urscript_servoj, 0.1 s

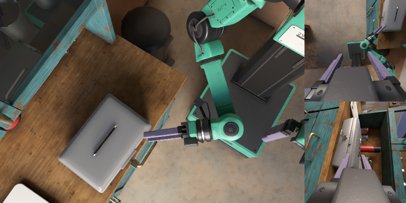R joints 12 26 -58 88 -49 -98 26, 473 -260 93, 60 -76 -23, 4 -26 96, 36. L joints 140 14 -98 87 138 -98 73, 390 -16 441, 0 0 -100, 0 -100 0, 80. Torso joints 801. Camera 555 -203 996, -19 -12 -98, -54 84 0
servoj([0.2105, 0.4536, -1.0049, 1.5427, -0.8496, -1.7137, 0.4556]) # right
rq_move(141) # right
servoj([2.4415, 0.2375, -1.7046, 1.5139, 2.4085, -1.7071, 1.2763]) # left
rq_move(0) # left
set_torso([0.801])

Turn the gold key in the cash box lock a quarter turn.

servoj([0.2279, 0.4291, -0.9927, 1.6008, -0.7722, -1.7369, 0.2828]) # right
servoj([2.4402, 0.2355, -1.7050, 1.5114, 2.4077, -1.7072, 1.2757]) # left
